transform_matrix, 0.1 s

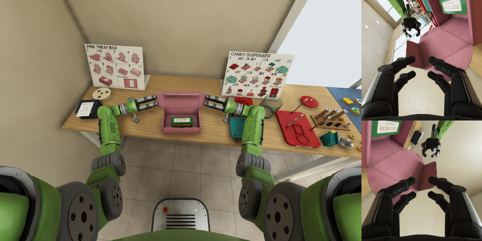R 616 -142 1054, 31 95 3, -58 16 80, 26, tips 18 -21 147, 18 22 146, -18 21 147, -18 -21 147. L 618 140 1051, 31 -95 4, 59 16 -79, 26, tips 19 21 147, 18 -21 147, -18 -21 146, -18 21 146. Base. Head 0 55. Camera 108 0 1598, 57 0 -82, 0 -100 0
right matrix: -0.751 -0.582 0.311 0.616 0.267 0.164 0.950 -0.142 -0.604 0.796 0.032 1.054; gripper: 0.026; thumb: 0.018 -0.021 0.147; index: 0.018 0.022 0.146; middle: -0.018 0.021 0.147; ring: -0.018 -0.021 0.147
left matrix: -0.744 0.593 0.309 0.618 -0.266 0.162 -0.950 0.140 -0.614 -0.789 0.037 1.051; gripper: 0.026; thumb: 0.019 0.021 0.147; index: 0.018 -0.021 0.147; middle: -0.018 -0.021 0.146; ring: -0.018 0.021 0.146
base: 0.000 0.000 0.000
head: 0.001 0.959

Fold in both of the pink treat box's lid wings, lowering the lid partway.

right matrix: -0.706 -0.659 0.258 0.618 0.140 0.228 0.964 -0.149 -0.694 0.717 -0.069 1.060
left matrix: -0.701 0.664 0.261 0.622 -0.145 0.226 -0.963 0.148 -0.698 -0.713 -0.062 1.058; index: 0.018 -0.022 0.146
